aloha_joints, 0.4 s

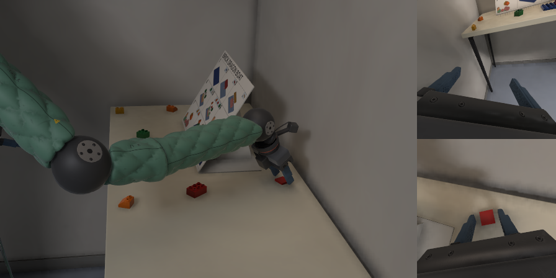R joints 39 39 -40 74 -134 58 10, 957 -427 801, 51 9 -86, 16 -99 0, 50. L joints -55 0 0 132 1 -9 151, 328 241 771, 93 0 -37, -17 -88 -44, 110. Torso joints 784. Base. Camera 189 -1499 1471, 41 82 -40, 90 -43 3
[-0.952, 0.001, 0.002, 2.312, 0.016, -0.165, 2.642, 1.00, 0.673, 0.685, -0.694, 1.293, -2.335, 1.021, 0.172, 0.45, 0.784, 0.000, 0.000, 0.000]

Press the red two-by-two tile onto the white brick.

[-0.952, 0.001, 0.002, 2.312, 0.016, -0.164, 2.642, 1.00, 0.675, 0.677, -0.697, 1.276, -2.338, 1.010, 0.166, 0.45, 0.784, 0.000, 0.000, 0.000]
